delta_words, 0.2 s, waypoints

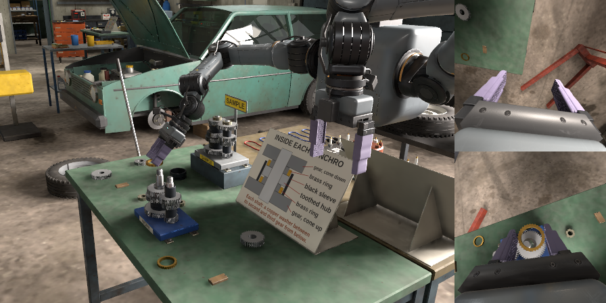R -234 515 1350, -59 76 -25, -39 0 92, 56. L 208 286 764, 0 100 0, 56 0 -83, 94. Base. Camera 732, 0 34 94, 100 -1 0

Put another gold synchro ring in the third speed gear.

R right 16 down 2 near 8 tipaway 0 close 10 L down 1 B500500500
